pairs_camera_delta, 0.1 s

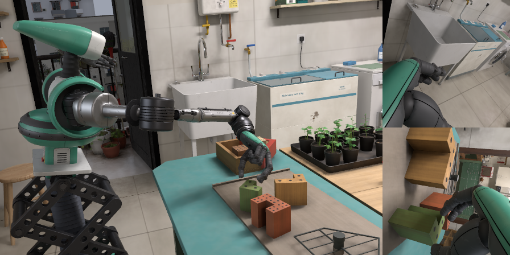R 178 143 1042, -37 83 -42, 83 9 -55, 45, tips 15 17 124, 24 77 125, 6 77 125, -10 40 66, -22 39 60. L -416 -336 1804, 92 39 0, -9 22 -97, 96, tips 15 12 123, 21 -106 124, 4 -106 125, -13 -107 122, -28 -104 102. Base. Camera 1324, -8 -96 -28

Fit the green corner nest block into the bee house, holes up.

R: position x=+2 y=+18 z=+5 rotation rx=+0.1 ry=+0.1 rz=+0.0 grip=-4 thumb thumb_x=+0 thumb_y=+3 thumb_z=+0 index index_x=+0 index_y=-3 index_z=+0 middle middle_x=+0 middle_y=-3 middle_z=+0 ring ring_x=+0 ring_y=+0 ring_z=-1 little little_x=+0 little_y=+0 little_z=+0 | L: position x=+0 y=+0 z=+0 | base forward=+0 left=+0 turn_left=+0.0
